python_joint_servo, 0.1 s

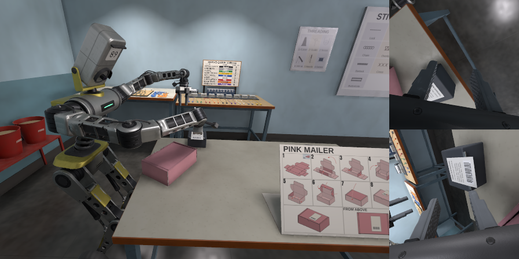R joints 85 12 -79 54 -53 64 -152, 562 79 184, -6 82 -57, 4 -57 -82, 44. L joints 133 67 -122 86 -67 97 -24, 431 406 226, 0 -14 -99, 64 76 -11, 50. Torso joints 347. Base. Camera 612 -811 541, -7 92 -39, 100 9 4
right.servo_j([1.486, 0.212, -1.372, 0.947, -0.929, 1.117, -2.653])
right.gripper.move(0.044)
left.servo_j([2.318, 1.174, -2.128, 1.496, -1.177, 1.699, -0.412])
left.gripper.move(0.050)
torso.move(0.347)
base.move(0.000, 0.000, 0.000)

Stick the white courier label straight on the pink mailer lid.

right.servo_j([1.472, 0.202, -1.374, 0.939, -0.934, 1.108, -2.663])
left.servo_j([2.318, 1.173, -2.129, 1.495, -1.177, 1.699, -0.413])
